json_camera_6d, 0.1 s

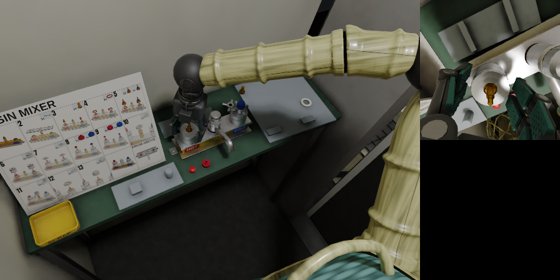R -63 -32 895, -9 54 84, 95 29 -8, 65. Base. Camera 832, 8 -54 -84
{"arm": {"position": [-0.063, -0.032, 0.895], "rotation": [0.284, -0.792, 0.540, 0.955, 0.285, -0.083], "gripper": 0.065}, "base": [0.000, 0.000, 0.000]}

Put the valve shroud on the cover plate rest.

{"arm": {"position": [-0.063, -0.028, 0.902], "rotation": [0.284, -0.792, 0.540, 0.955, 0.286, -0.083], "gripper": 0.065}, "base": [0.000, 0.000, 0.000]}
